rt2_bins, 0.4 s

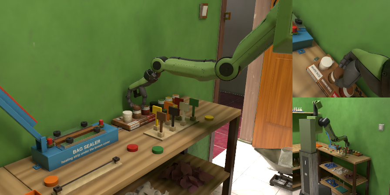R 675 -127 886, 0 0 -100, 100 7 0, 36, tips 15 20 124, 24 71 125, 7 71 125, -11 42 56. Base. Camera 75 961 1320, 43 -85 -30, -89 -46 1

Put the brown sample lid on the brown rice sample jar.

0 129 128 118 128 128 128 153 127 116 130 128 133 129 128 135 130 128 128 128 128 128 128
